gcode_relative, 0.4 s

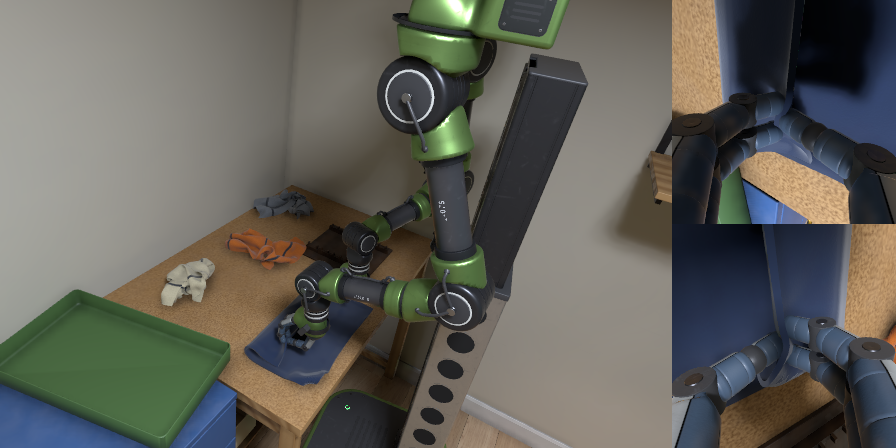R 258 -40 53, 52 -7 -85, 84 -11 53, 0, tips 0 -6 143, 12 6 145, -12 6 145. L 288 184 53, 52 -8 -85, -84 12 -53, 0, tips 0 5 141, 12 -7 144, -12 -7 144. Base. Camera -36 956 939, 25 -81 -52, -92 -37 13

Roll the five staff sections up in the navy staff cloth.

T1 G91 G1 X-0.3 Y0.1 Z-0.6 A0.0 B-0.1 C0.0 S0.0
T2 G91 G1 X0.3 Y0.1 Z-0.5
